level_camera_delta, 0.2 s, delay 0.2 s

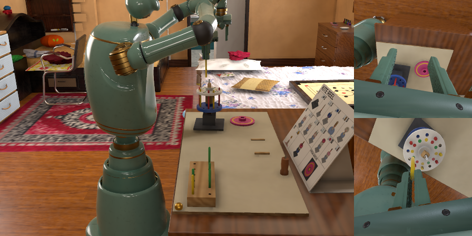R 123 391 1830, 0 100 -1, 65 -1 -76, 6. L 217 356 2111, 1 100 0, 98 -1 -18, 52. Base. Camera 730, -1 35 94, 100 3 0

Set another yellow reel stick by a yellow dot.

R500536512501499500494 L500500499 B500500500
